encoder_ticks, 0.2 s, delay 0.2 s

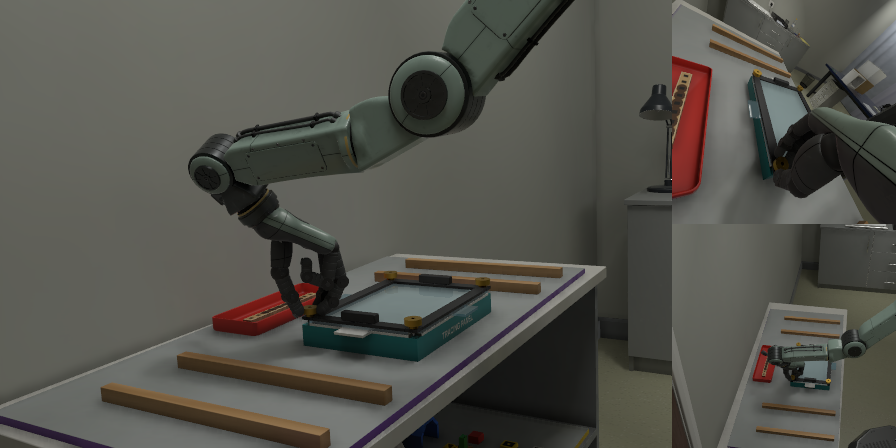R joints 14 37 46 -26 -110 133, 584 -218 77, 0 -1 -100, -86 -50 0, 16, tips 17 39 148, 31 74 149, 8 75 149, -13 50 69. Torso joints 747. Base. Camera 274 880 370, 23 -96 -15, -97 -22 -6
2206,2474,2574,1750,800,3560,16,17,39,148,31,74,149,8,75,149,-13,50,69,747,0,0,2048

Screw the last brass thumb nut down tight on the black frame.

2218,2511,2505,1790,799,3637,0,25,55,143,29,68,147,8,67,146,-14,52,68,747,0,0,2048
